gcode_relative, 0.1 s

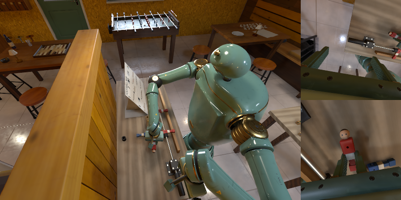R 420 54 51, 1 0 -100, 98 -21 1, 20. L 359 359 333, 0 0 -100, 0 -100 0, 110. Base. Camera 506 452 926, -11 -67 -74, -99 17 -1

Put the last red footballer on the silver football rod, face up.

T1 G91 G1 X-1.2 Y-8.8 Z19.6 A0.1 B-0.1 C-0.6 S0.0
